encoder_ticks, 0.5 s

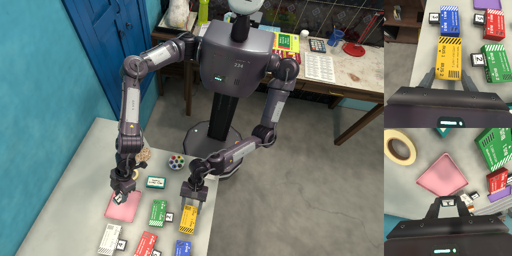R joints 102 26 -126 58 -50 4 -24, 733 -276 101, 45 -10 -89, 43 90 11, 39. L joints 40 5 -44 72 -14 -74 -118, 671 15 36, 58 7 -81, 11 -99 -1, 60. Torso joints 695. Camera 875 63 1004, -52 -16 -84, -33 94 3
3207,2340,617,2713,1476,2092,1771,39,2507,2101,1549,2866,1885,1203,705,60,695

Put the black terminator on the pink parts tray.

3167,2370,610,2720,1572,2073,1527,29,2505,2107,1523,2841,1901,1237,711,50,697
